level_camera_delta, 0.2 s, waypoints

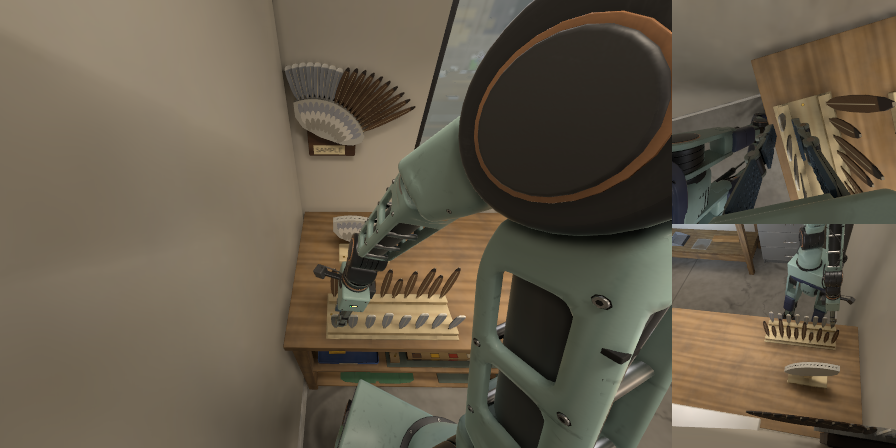R 12 615 263, -17 98 0, 1 1 100, 30. Base. Head 24 45. Camera 737, 0 71 71, 100 0 0

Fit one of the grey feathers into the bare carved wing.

R500510500501499500500 B500500500
